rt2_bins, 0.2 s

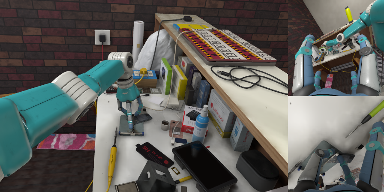R 586 -535 20, -3 -22 -97, -13 -97 22, 12, tips 0 -12 123, 97 0 108, 0 13 123, -93 0 111. L 339 61 345, 8 -99 -7, -95 -10 31, 126, tips 0 73 123, 73 0 123, 0 -73 123, -73 0 123. Camera -131 -443 528, 85 -16 -51, -14 -99 7

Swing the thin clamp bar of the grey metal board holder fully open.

0 128 128 128 129 127 127 225 128 127 128 128 128 128 128 128 128 128 128 128 128 128 128 128 128 128 0 128 128 128 128 128 128 128 128 128 128 128 128
